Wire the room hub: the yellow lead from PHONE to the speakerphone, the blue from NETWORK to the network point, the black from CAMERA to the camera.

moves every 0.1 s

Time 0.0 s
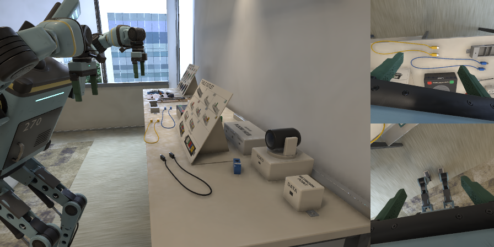C518 R407543464501600500489500401110e397503389 L437537573500600500510500599110e369493609

hold
R500498500e503503501 L500498500
R500493500e508507502 L500493500e499493499
R499486500e509506504 L499486500e498486499
R499480500500500499500e508501505 L499480500500500499500e497480498
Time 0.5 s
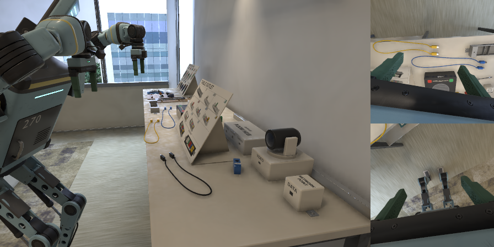C518 R407539464501600500489500401110e399505389 L436533573500600500510500599110e369490609

R500475500e507496506 L499475500e497476497
R500474500e505492506 L499473500e498475497
R500476500e502488505 L500474500e498475497
R499478500e500487504 L500478500e498476497
R499479500e500486504 L500479500e497477498
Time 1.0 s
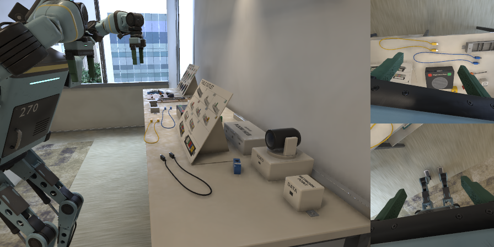C518 R407525463502600500489500401110e401500392 L436519573501600500510500599110e367477608

R500479501500500499500e499485503 L499478500e497477498
R500480501e498485503 L500480500500500499500e497477499
R499479500e497484503 L500479500e497476498
R500479500e496484502 L500479500e497475497
R500480500e495484502 L499479500e497475497
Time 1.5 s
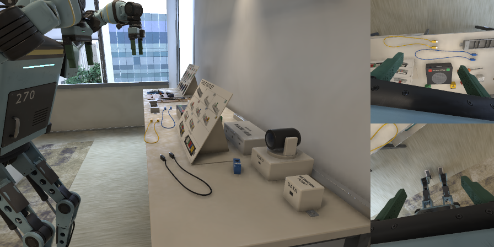C518 R407513464503600500489500401110e400491394 L436507573502600500510500599110e366463606

R500480500e494484503 L500479500e497475497
R500480500e493484503 L500480500e498475496
R500483500e493487503 L501484500e499476496
R501489500500500501500e492490502 L502490500500500501500e500477495
R502497500500500502500e494497502 L503497500e502485496
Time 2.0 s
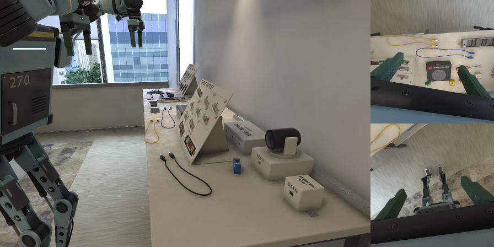C518 R407504464502600500489500401110e396484395 L436498573501600500510500599110e365450604

R503503499e499504501 L502503500500500501500e504496499
Re502505501
hold
R498496501 L499496500
hold
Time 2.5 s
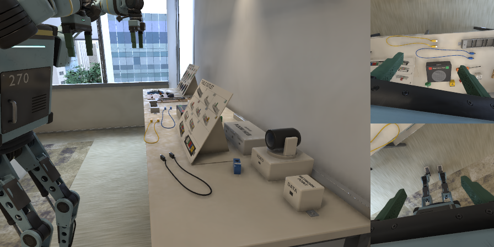C518 R407506464501600500489500401110e396485395 L437500573500600500510500599110e366449604

B502500498
B510499493
B523498485
B535497476
B546496468
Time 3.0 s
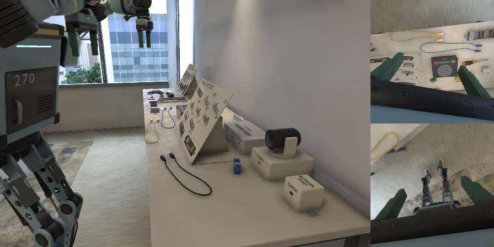C518 R416505457501600500483500401110e400485390 L452499565500600500516500599110e379449600

B554495463
B560494459
B562493457
B562493457
B560493458
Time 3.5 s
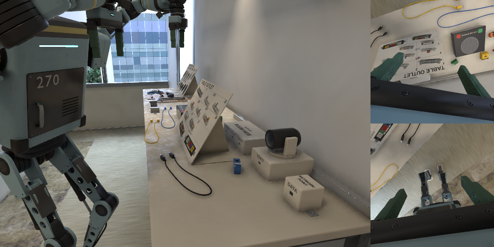C518 R443506433501600500468500405110e416485371 L495500534500600500531500595110e428449581

B556494461
B548495466
B539496473
B527497481
B515499490
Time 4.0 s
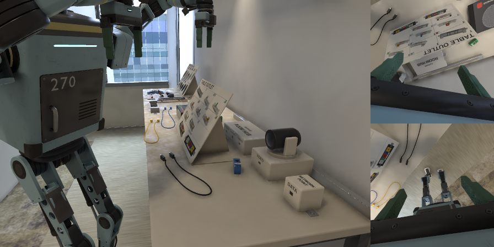C518 R459506415501600500458500409110e426485354 L521500509500600500541500591110e462449562

hold
hold
hold
hold
hold
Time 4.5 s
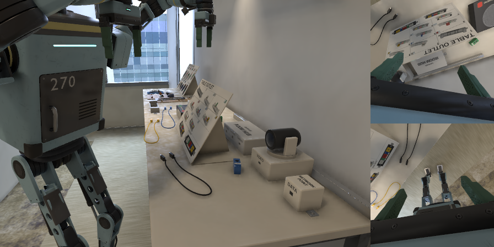C518 R458505415501600500458500409110e426485354 L520500510500600500541500591110e463449561

hold
hold
hold
R500500500 L502503499499503501500
L505507498497506503460
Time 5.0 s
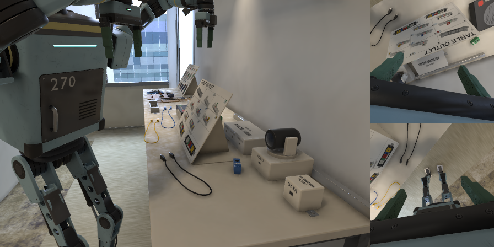C518 R458505415501600500458500409110e426485354 L521500510499600499544502590110e464450561

L509512497495511505460
L512516496493516507460
L515520494491521509460
L518523494490525511473
L519524494489526511500
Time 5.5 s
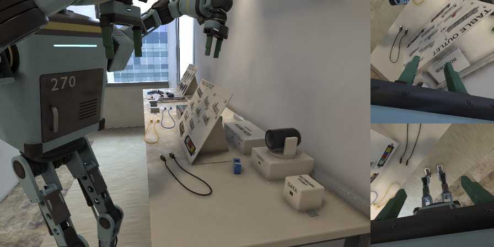C518 R458505415501600500458500409110e426485354 L529511507479597487571524567050e474458557

L519525493489526511500
L519526494489526511500
L518526495489526511500
L512526495490522509500
L505525495493516506500
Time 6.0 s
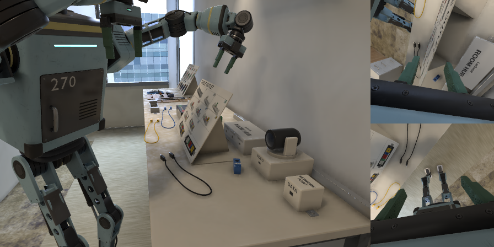C518 R459506415501600500458500409110e426485354 L537525504454587484584549524050e489473540

L499521496496510504500
L495517497498505502500
L495513498499502500500
L496508499
L498504500
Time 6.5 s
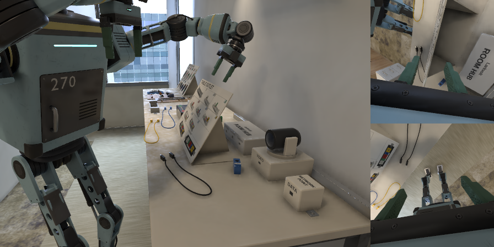C518 R458505415501600500458500409110e426485354 L535532503451586485584551516050e491478539

hold
hold
hold
L498503499500500500480
L496507498
L493513498
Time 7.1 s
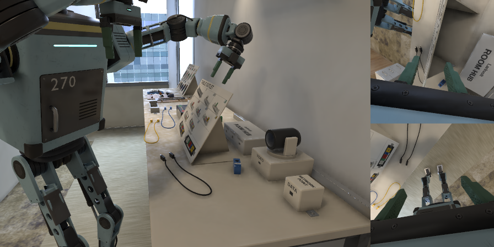C518 R458505415501600500458500409110e426485354 L534534502451586485584551516050e491478540

L490518497
L488519496
L489518496
L490517497500500500486
L491516498
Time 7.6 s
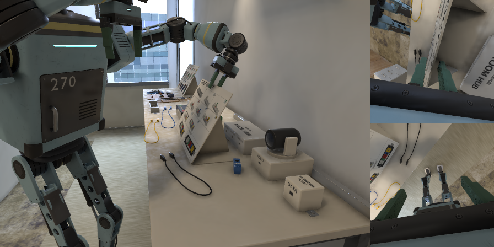C518 R458505415501600500458500409110e426485354 L528544500451586485584551516024e490480545

L494512498
L496507499
L498503499
hold
hold
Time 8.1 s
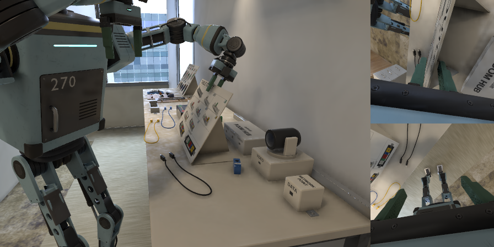C518 R458505415501600500458500409110e426485354 L527547500451586485584551516024e490480546

L500500500500500501476
hold
L500500500500500500500
hold
hold
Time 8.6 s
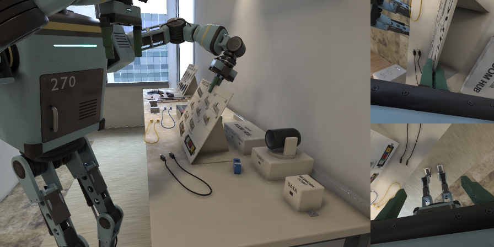C518 R458505415501600500458500409110e426485354 L527547500451586485584551516003e490480546

hold
L500499500
L500496500
L500494500
L500493500
L499493500
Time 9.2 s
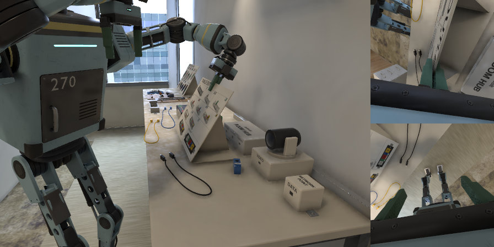C518 R458505415501600500458500409110e426485354 L527545500451586485584551516003e490480546

L500492500
L500494500
hold
L500499500
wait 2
L499496500
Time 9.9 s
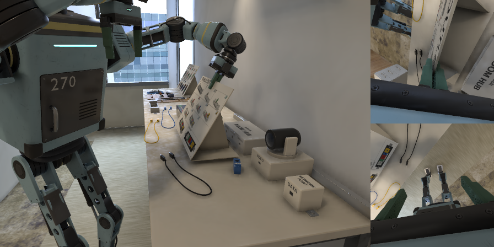C518 R458505415501600500458500409110e426485354 L527543500451586485584551516003e489479546

L499492500
L499485500
L498479500500499501500
L498473500500498501500
L496470501500496501500
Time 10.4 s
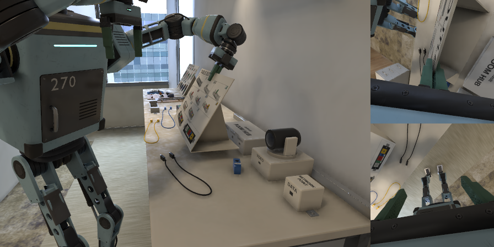C518 R458505415501600500458500409110e426485354 L526533500450585484584552518003e488475547

L494470502499491500500
L492473505499486500500
L491480508500482501500
L490488510500479501500
L490494510500477501500
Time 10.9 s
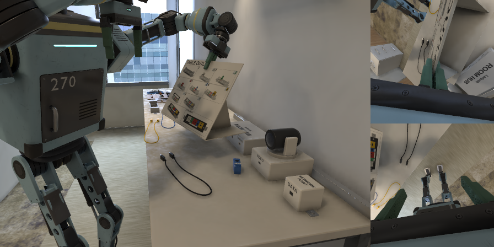C518 R459506415501600500458500409110e426485354 L522522504459586469574551544003e480471559

L490497511500476501500
L490499512500475501500
L491499512499475500500
L493499510499476500500
L493498509500476501500
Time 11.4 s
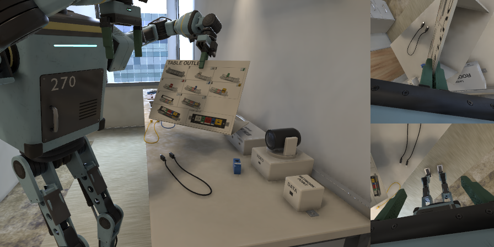C518 R458505415501600500458500409110e426485354 L517522510478586454545551573003e467476578

L494498509500476502500
L495499508499476501500
L497499506498476501500
L498499506498476501500
L500499505499477501500
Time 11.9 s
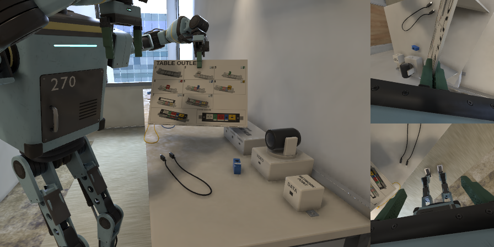C518 R458505415501600500458500409110e426485354 L516522513501586448507552585003e457490589

L501499504499477501500
L502499503499476501500
L503499503499476500500
L505499502499476500500
L507499501499476501500
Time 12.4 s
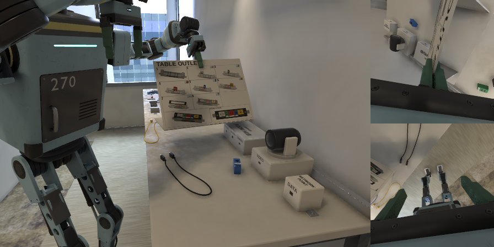C518 R458505415501600500458500409110e426485354 L518522515524586454467552579003e454502592

L509499500499476501500
L510499499499476500500
L512500499500476500500
L514499498500476500500
L516499497499476500500
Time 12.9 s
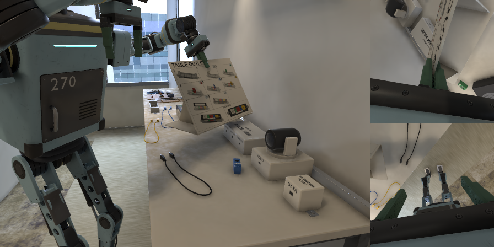C518 R458505415501600500458500409110e426485354 L525522514542586470435551556003e456495591

L518500496499477501500
L520499496500477501500
L523499497500476500500
L525499496500475500500
L528499496500475500500e521465466
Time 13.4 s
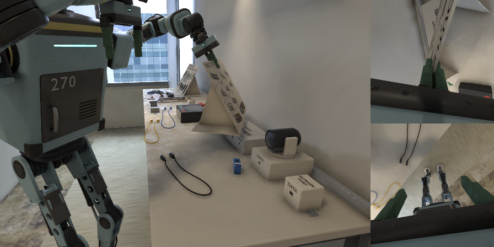C518 R458505415501600500458500409110e426485354 L537522512550586492416550520003e462472580

L529499494500477499500e522472464
L530500494500479499500e522477462
L531501493500482499500e522483462
L531502492500485499500e522490463
L528505493500489499500e519496469
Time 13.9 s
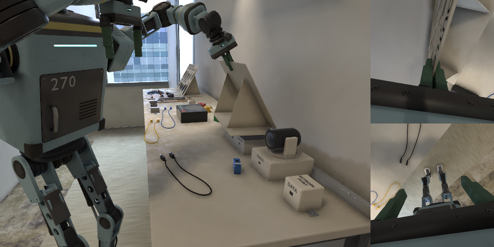C518 R458506415501600500458500409110e426485354 L554524508549586511414550490003e474461559

L524506494500493499500e517500473
L517506496500496499500e512502482
L510508498500498500500e508504490
L504505500500499499500e505503495
L501504500
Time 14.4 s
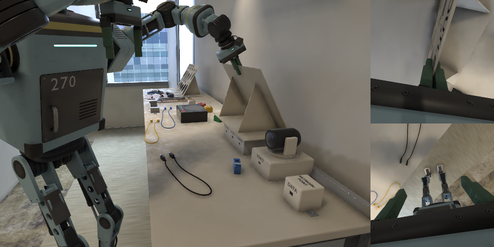C518 R459506415501600500458500409110e426485354 L561528507549586514415550484003e480462551

hold
L499500500
L499500500501499499500
hold
hold
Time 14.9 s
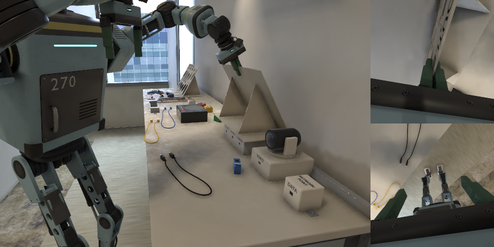C518 R459505415501600500458500409110e426485354 L561528507549586515415551484003e480462551

hold
L502500501
L503502501
L502504500
L501504500
L500503500
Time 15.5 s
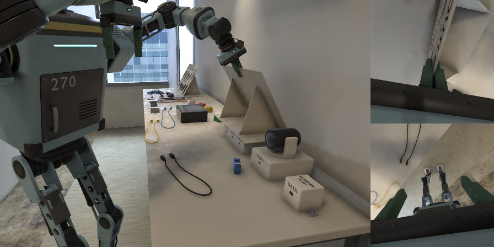C518 R459505415501600500458500409110e426485354 L562530507549586515415551484003e481463550

L500502500
L499503500
L500499500
L500499501
hold
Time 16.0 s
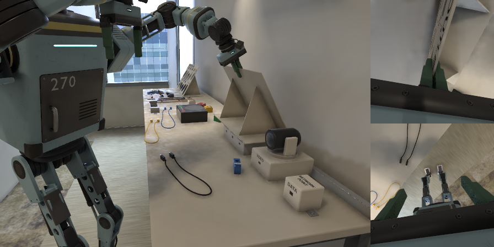C518 R459506415501600500458500409110e426485354 L561530507549586515415551484003e481463550

hold
hold
hold
L500500500
L500501500500500500533
hold
